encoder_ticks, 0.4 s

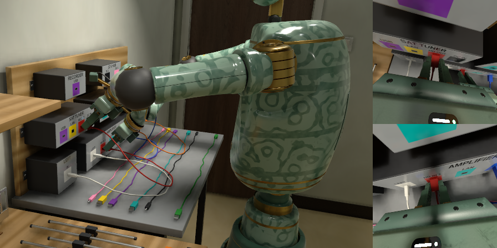R joints 82 12 -108 84 52 -78 -62, 589 -31 60, 67 -1 -74, -1 -100 1, 19. L joints 87 33 -92 105 64 -89 -73, 591 121 186, 67 0 -74, 0 -100 0, 19. Torso joints 325. Base. Camera 82 1110 531, 19 -94 -29, -97 -22 7
2976,2185,820,3003,2637,1161,1345,19,3037,2423,998,3248,2771,1037,1216,19,325,0,0,2048

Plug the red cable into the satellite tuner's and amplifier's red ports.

2975,2185,820,3004,2638,1161,1345,30,3037,2423,997,3250,2773,1035,1218,33,326,0,0,2048
